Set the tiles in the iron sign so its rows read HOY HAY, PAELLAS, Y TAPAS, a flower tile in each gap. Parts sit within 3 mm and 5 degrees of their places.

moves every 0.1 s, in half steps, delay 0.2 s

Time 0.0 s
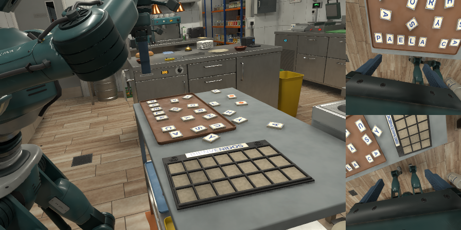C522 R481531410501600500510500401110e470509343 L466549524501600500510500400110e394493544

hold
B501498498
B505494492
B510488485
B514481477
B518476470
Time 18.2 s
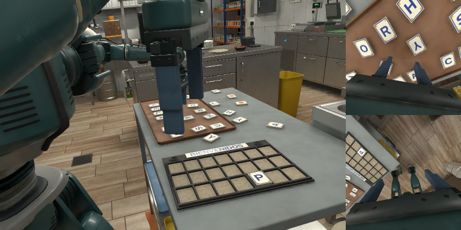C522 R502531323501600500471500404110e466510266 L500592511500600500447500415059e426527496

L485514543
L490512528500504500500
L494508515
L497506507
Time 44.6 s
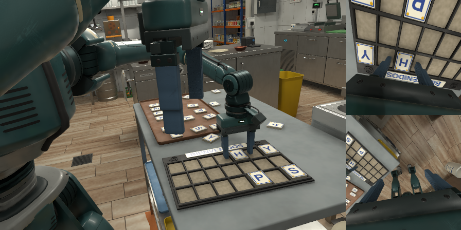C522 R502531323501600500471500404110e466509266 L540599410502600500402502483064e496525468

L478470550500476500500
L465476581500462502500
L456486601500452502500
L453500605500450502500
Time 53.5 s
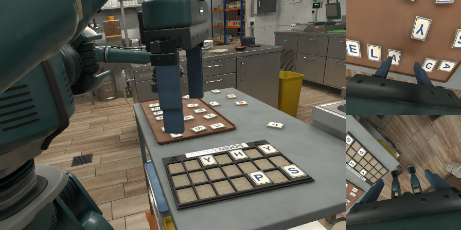C522 R502531324501600500471500404110e466509266 L483591498500600500526500403059e409525492

L478514560e493510497
L483514543502498500500
L488512528
L493508517
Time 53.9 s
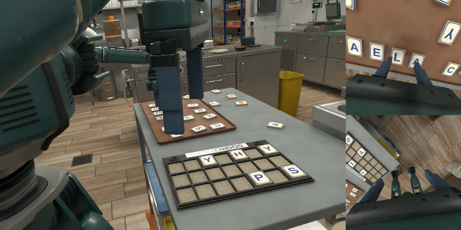C522 R502531323501600499471500404110e466510266 L478594512500600499527499404059e407526491

L497506509
hold
hold
hold
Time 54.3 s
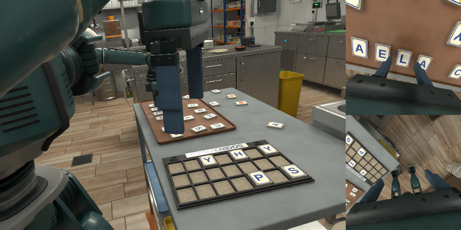C522 R502531323501600500471500404110e466509266 L477596514500600500527500404059e407526491

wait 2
L498512498500500502493
L498522498
L498524498
L500520500
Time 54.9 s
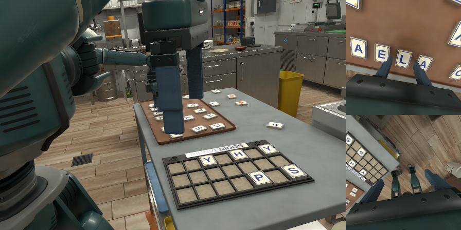C522 R502531323501600500471500404110e466509266 L477598514499600500527500404052e407526491

L500514500
L500510500
hold
hold
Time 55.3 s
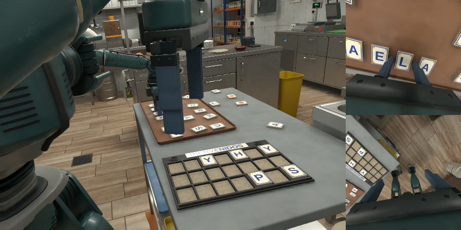C522 R502531323501600500471500404110e466509266 L477601514499600500527500404052e408527491

hold
L500500500500500500460
L500500500500500500460
L500500500500500500460
L500500500500500500460
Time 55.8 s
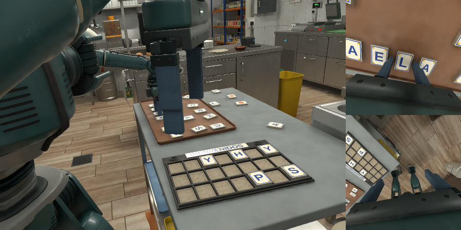C522 R502531323501600500471500404110e466509266 L477601514499600500527500404044e408527491

hold
hold
L500494500
L500482500
L503472493500498500500
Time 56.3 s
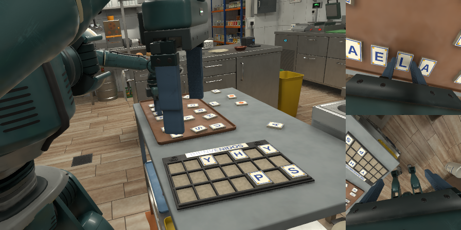C522 R502531323501600500471500404110e466509266 L477601514500600500527500404039e408527491

L508466487500494500500
L515468471500490500500
L527474453498484500500e507502503
L538484435498478500500
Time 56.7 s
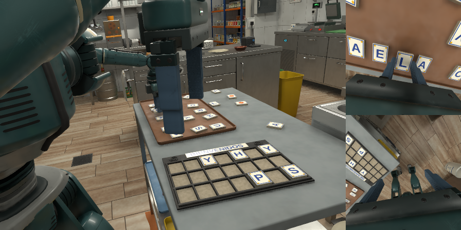C522 R502531323501600499471500404110e466509266 L478595512500600500530500405039e407525491

L547490419500472500500
L555496406500466500500
L560500395500462500500e556504517
L561500391498462500500e568508517
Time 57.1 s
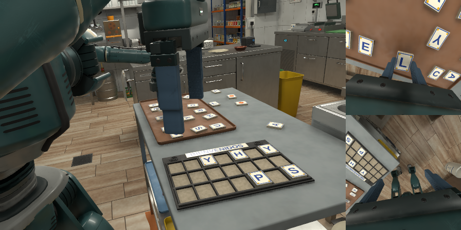C522 R502531324501600499471500404110e466510266 L486592497500600500546500411039e413525494

L562500388500462498500e580506515
L561502391500460500500e591500513
L563500390500460500500e601498508
L563500390498460500500e613498497
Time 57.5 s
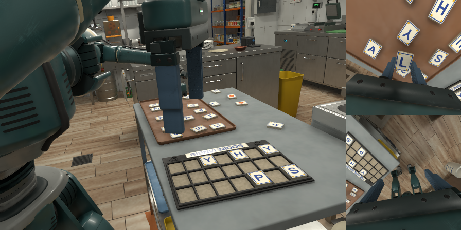C522 R502531324501600499471500404110e466510266 L499592474500600500569500427039e431526497

L562500388500460498500
L561502391500460498500
L563502390500460498500
L563500390500460498500
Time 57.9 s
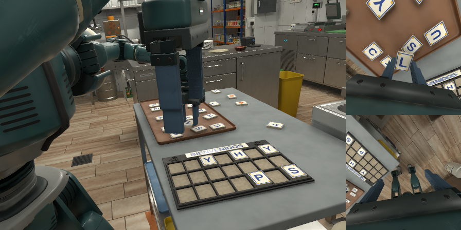C522 R502531324501600499471500404110e466509266 L512592451500600500586500450039e455524494

L563500390500460500500
L562500388500460500500
L562500388500460498500
Re500500500 L561502394500462498500e594492419
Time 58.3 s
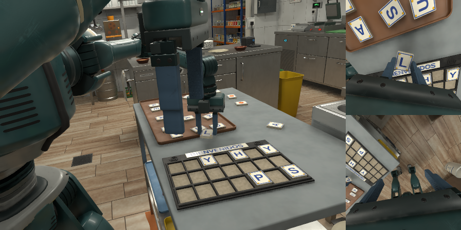C522 R502531324501600499471500404110e466509266 L525592427500600500597500477039e481523482

L555504404500466498500e578494422
L549506417500470498500e563500427
L539510431500476498500e548506437
L530514448500480498500e532504450
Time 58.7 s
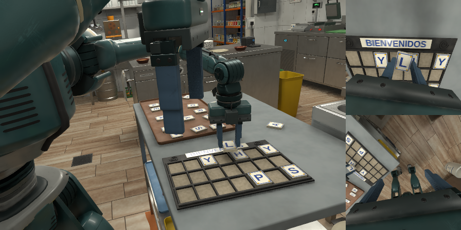C522 R502531323501600499471500404110e466509266 L538593403500600501600500505039e498522465

L522512462500486498500
L514508475500492500500
L508506487500496500500
L505504495
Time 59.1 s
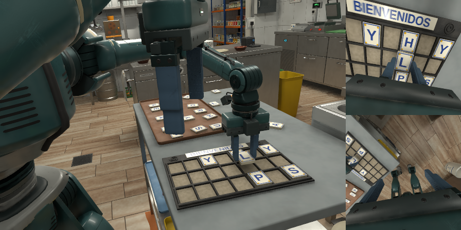C522 R502531323501600499471500404110e466509266 L542595395501600501599499516039e504523457

L502502498
hold
hold
hold
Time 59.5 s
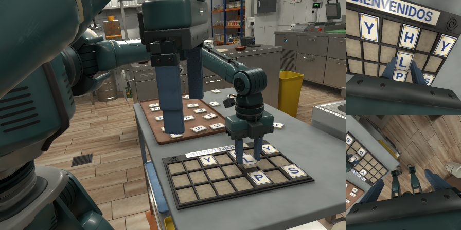C522 R502531323501600500471500404110e466509266 L543596394501600501599499517039e504523456

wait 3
L500506500498498500500
L502512500
L502514500498498500500
L500510500
L500508502
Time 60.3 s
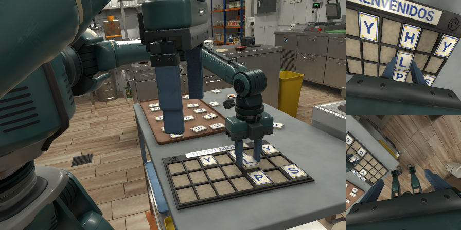C522 R502531324501600500471500404110e466509266 L543598394500600499598500518039e504524456

L500508502
L500508500
L500508498
L500506500
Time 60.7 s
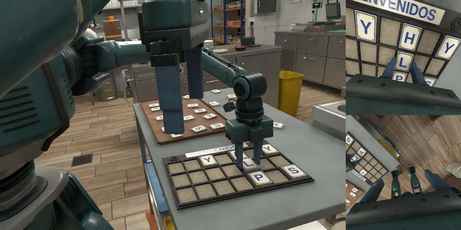C522 R502531323501600500471500404110e466509266 L543599394501600499598499518039e504525456

hold
hold
L500502500500500500525
hold
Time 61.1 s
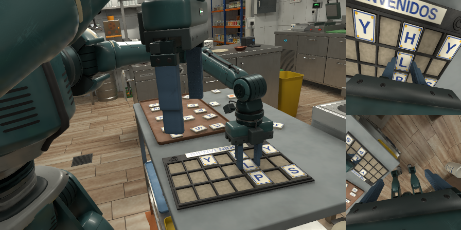C522 R502531323501600500471500404110e466509266 L543600394501600499598500518039e504525456

hold
hold
hold
hold
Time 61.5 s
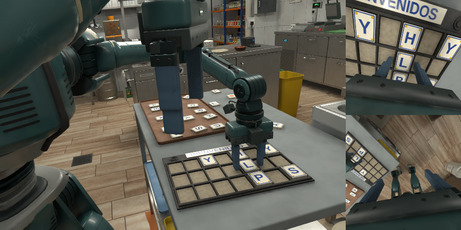C522 R502531323501600500471500404110e466509266 L543600394500600499598500518064e504525456

L500494500
L500482500
L497472505500504500500
L492470512500510500500
L486472525500520500500
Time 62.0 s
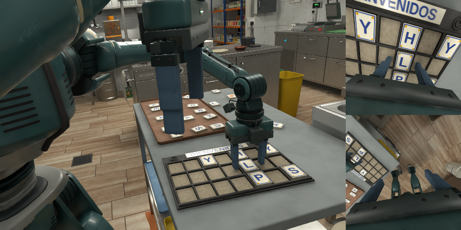C522 R502531323501600500471500404110e466509266 L543598394501600499598500518064e504524456

L476476540500534500500
L465482557500548500500
L457488570500560500500e450490563
L449494582500570500500e437492571
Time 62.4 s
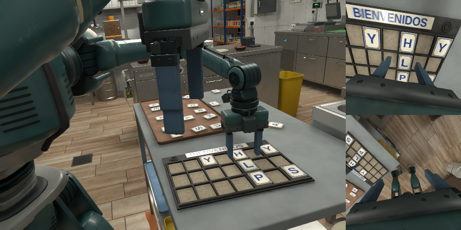C522 R502531323501600500471500404110e466509266 L539592400501600499600499499064e498522465

L442500591500576502500
L441500597500580502500
L441500597500582500500
L441500595500582500500
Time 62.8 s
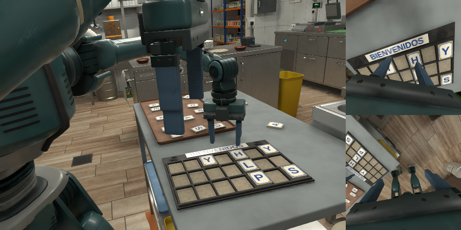C522 R502531323501600500471500404110e466510266 L529591418500600499587499450064e483522481

L441500595500582502500
L441500597500582502500
L441500597500584500500
L441500595500584500500
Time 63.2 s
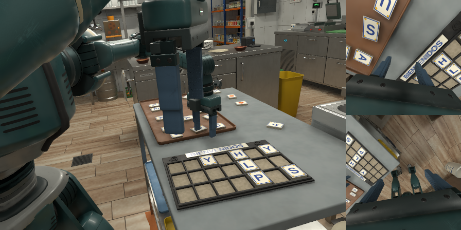C522 R502531323501600500471500404110e466510266 L515591441500600499537499407064e461524493

L441500595500582500500e385512515
L441500597500582500500e388514507
L443500595500582500500e392506500
L441500597502584500500e401498492
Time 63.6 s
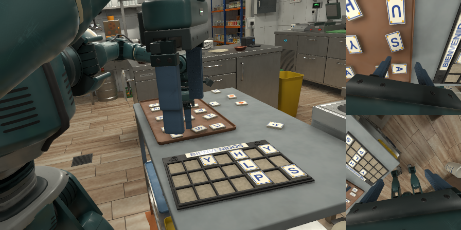C522 R502531323501600500471500404110e466510266 L503591462500600499478499402064e436526497

L441498597502584500500e411494487
L442500593500580500500e420496483
L449504584500572500500e439494484
L456510574500564500500e455496485
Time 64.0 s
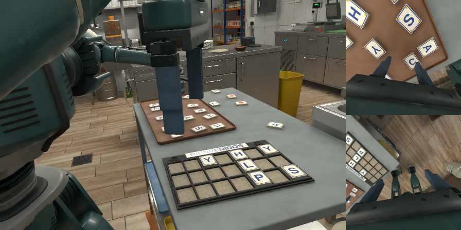C522 R502531323501600500471500404110e466509266 L492591479500600499432500427064e417526494

L464512561502554500500e465500488
L471512545502540500500
L479514534502530500500
L488512522500520500500
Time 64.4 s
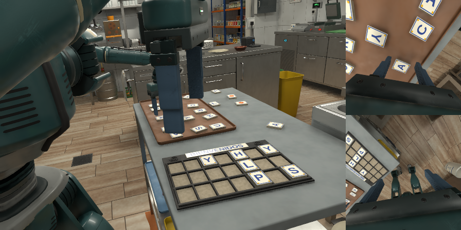C522 R502531324501600500471500404110e466509266 L482594495500600499406500465064e408525492

L492510513500512500500
hold
L498502502
hold
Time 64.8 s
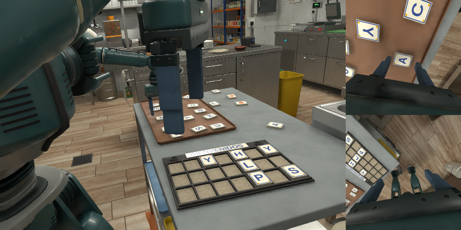C522 R502531323501600500471500404110e466510266 L480596498500600500403500474064e407525491

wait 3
L501510504
L501522508500502502500
L503524506
L502518502
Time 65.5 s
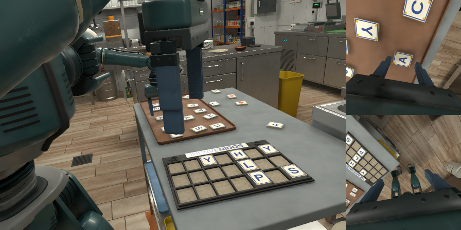C522 R502531323501600500471500404110e466509266 L480598499500600500403500475064e408525492

L500512500
L500510500
hold
hold
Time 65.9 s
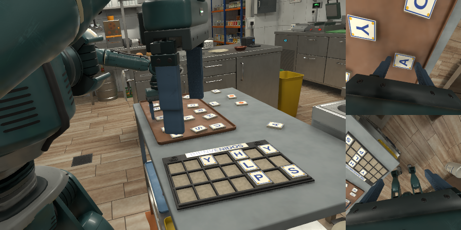C522 R502531323501600500471500404110e466509266 L481601500499600500403499475064e409525492

hold
L500500500500500500460
L500500500500500500460
L500500500500500500460
